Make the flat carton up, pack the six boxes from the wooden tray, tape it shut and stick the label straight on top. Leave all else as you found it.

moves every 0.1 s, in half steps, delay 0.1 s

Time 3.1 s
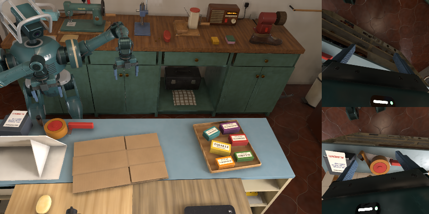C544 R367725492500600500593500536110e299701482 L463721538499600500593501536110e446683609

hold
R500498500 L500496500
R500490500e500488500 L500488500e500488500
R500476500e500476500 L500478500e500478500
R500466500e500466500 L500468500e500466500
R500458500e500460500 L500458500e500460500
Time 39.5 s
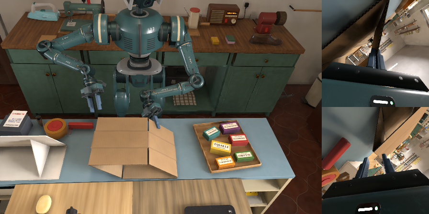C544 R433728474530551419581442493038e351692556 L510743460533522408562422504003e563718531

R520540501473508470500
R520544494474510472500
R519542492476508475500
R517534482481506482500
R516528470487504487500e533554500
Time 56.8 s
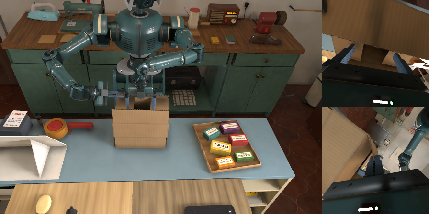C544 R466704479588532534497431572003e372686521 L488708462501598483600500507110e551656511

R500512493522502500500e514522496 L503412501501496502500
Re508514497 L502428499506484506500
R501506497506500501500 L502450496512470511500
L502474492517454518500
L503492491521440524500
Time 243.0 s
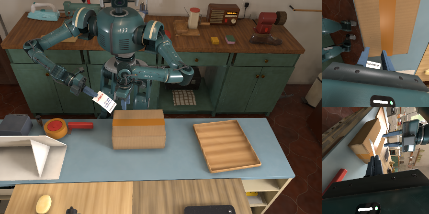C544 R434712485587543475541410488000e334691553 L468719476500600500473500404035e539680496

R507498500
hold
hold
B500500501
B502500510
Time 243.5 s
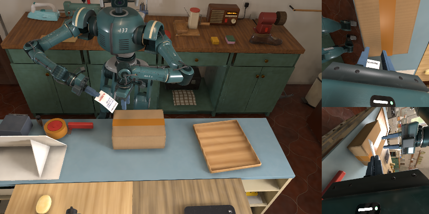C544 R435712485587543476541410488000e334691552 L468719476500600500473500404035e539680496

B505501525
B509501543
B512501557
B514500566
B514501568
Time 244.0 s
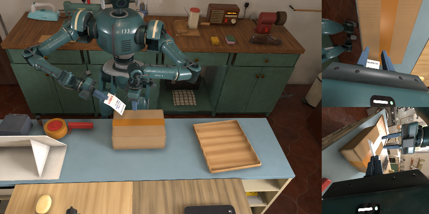C544 R452712479590543490543410494000e341691529 L486719475500600500489500401035e553680506

B513501565
R501500502 B512501557
B509500544
B505500526
hold
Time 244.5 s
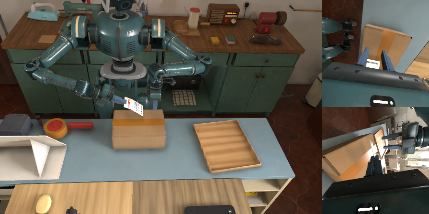C544 R471712475590543506543410502000e353691506 L505719477500600500507500400035e565680519

hold
hold
hold
hold
R500506500 L490504499
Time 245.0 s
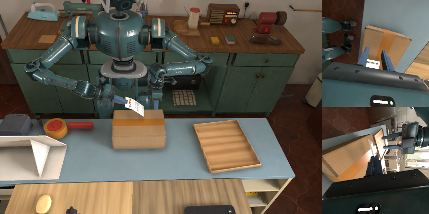C544 R471712475590543506543410502000e354691505 L506719478500600500508500400035e566680520

R502514499 L480510499
R504524499 L465518497
R507532500 L455522497
R504536499 L459520496
R504538499500498500500 L472514497
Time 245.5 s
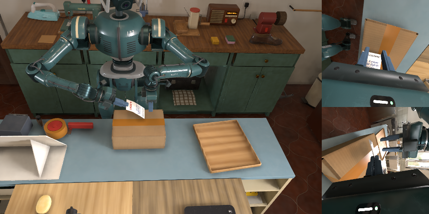C544 R472718475590543506543410502000e355695505 L497723477500600500508500400035e560682516

R504534499 L486506500
R504530499 L496502501
R503526501
R501526502
R503526501
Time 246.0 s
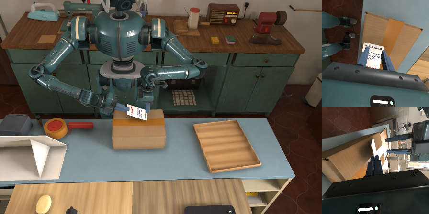C544 R473726475590543507543410503000e357700506 L495724477500600500508500400035e559683515

R503526501
R503524501
R502522499
R500518500
R502512499
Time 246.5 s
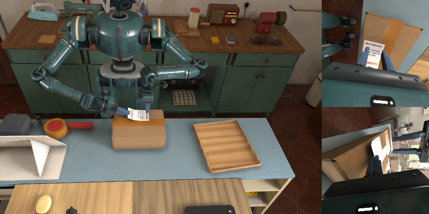C544 R474732475590543507543410503000e358703507 L495724477500600500508500400035e559683515

hold
R500500500
hold
hold
hold
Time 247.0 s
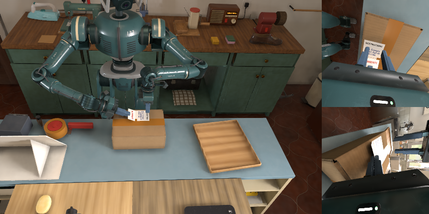C544 R474732475590543507543410503000e358703507 L495724477500600500508500400035e559683515

L500508500
L500516500
L499532498
L499542498
L499544498
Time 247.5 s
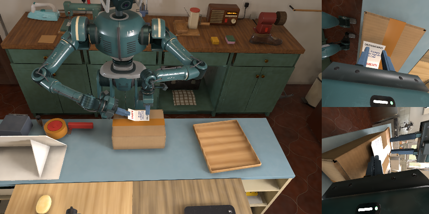C544 R474732475590543507543410503000e358703507 L495729477500600500508500400035e559684515

L500538500
L500530500
L500522500
L499514498
L499508498
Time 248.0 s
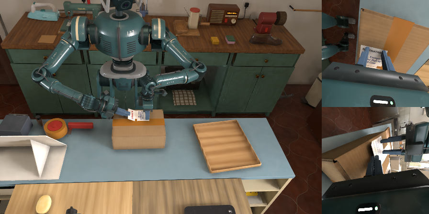C544 R474732475590543507543410503000e358703507 L495736477500600500508500400035e559689516

hold
hold
R500500500500500500514
R500500500500500500509
hold
hold
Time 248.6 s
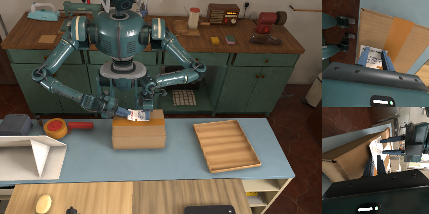C544 R474732475590543507543410503013e358703507 L495736477500600500507500400035e559689516

R497500499
R496498498
R489496498
R476494497e482488505
R466492496
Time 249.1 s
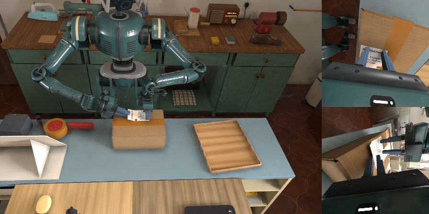C544 R472732475590543507543410503008e356702508 L495736477500600500507500400035e559689516

R463490495
R460482498
R455470497
R451458494 L500506500
R448454494 L500502500
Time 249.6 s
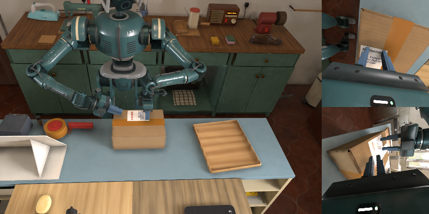C544 R461727474590543507543410503008e348698512 L495736477500600500507500400035e559689516

R446452495 L496494498
R447450497 L489482498
R447448497 L476478499
R447450497 L461490499
R447452497e471468522 L463508498
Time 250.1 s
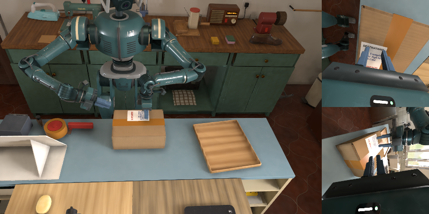C544 R449715473590543507543410503008e340693517 L493734477500600500508500400035e557688515

R447452497 L479520497
R457460497500500500540 L494520499
R476476499500500500540 L500512500
R490488499500500500540 L497496499
R496498498500500500540 L494484499
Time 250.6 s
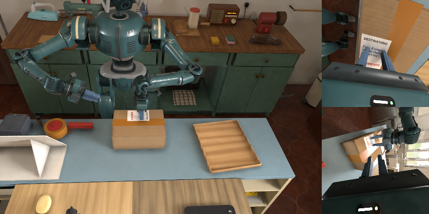C544 R437704472590543507543410503024e334687522 L488736476500600500508500400035e554689512

R499500498500500500540 L483478499
R500500500500500500532 L466486499
L462504497
L476518497
L492522498
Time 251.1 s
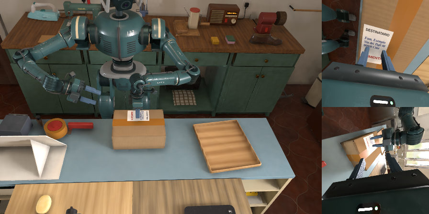C544 R437703472590543507543410503065e334687522 L482734476500600500507500400035e549689509

L498516501
L498500501
L498486501e499486496
L486480500
L467484498
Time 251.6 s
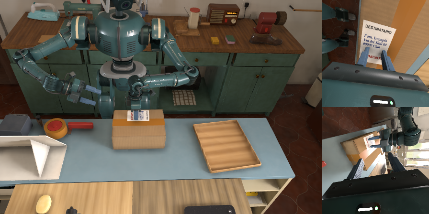C544 R437704472590543507543410503070e334687522 L481735476500600500508500400035e548689509

L459498496
L472514497
L487520499
L497518499
L500504500
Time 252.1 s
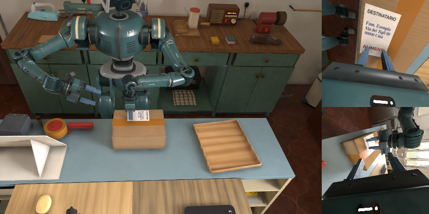C544 R437704472590543507543410503070e334687522 L474736475500600500508500400035e542690506

L500488500
L507470500498500501535
L518454502
L535444503
L551438505e542454513
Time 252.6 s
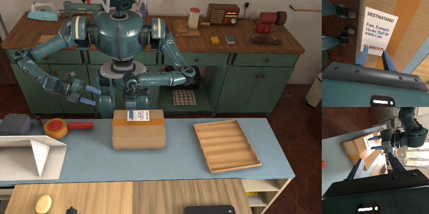C544 R437704472590543507543410503070e334687522 L475731475499600499508499400046e544687506

L563436504e554440520
L568434505e553448525
L567434506e550442529
R500500500 L567434506e547444531
L567436506e546450537
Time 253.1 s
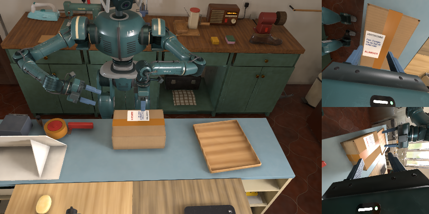C544 R437704472590543507543410503070e334687522 L493712477499600499508499400070e559671513

R500500500 L568434505e543452539
L563440504e536460536
L551450505e524464529
L535466503e518468524
L517484501
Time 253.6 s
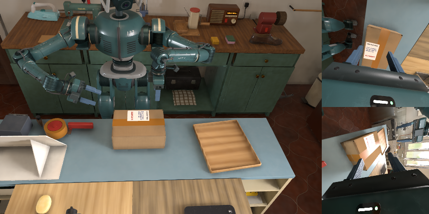C544 R437704472590543507543410503070e334687522 L508697478499600499508499400070e568661522

hold
hold
L500500500
hold
hold
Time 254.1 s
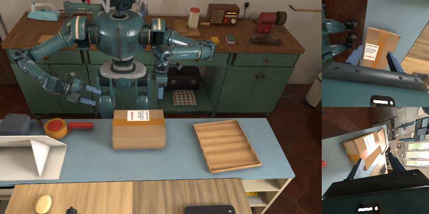C544 R437704472590543507543410503070e334687522 L510696478500600499508499400070e568660523

hold
hold
hold
hold
hold
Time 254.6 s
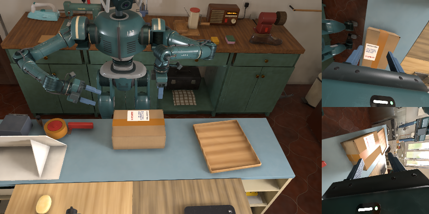C544 R437704472590543507543410503070e334687522 L510696478500600499508499400070e568660523

done
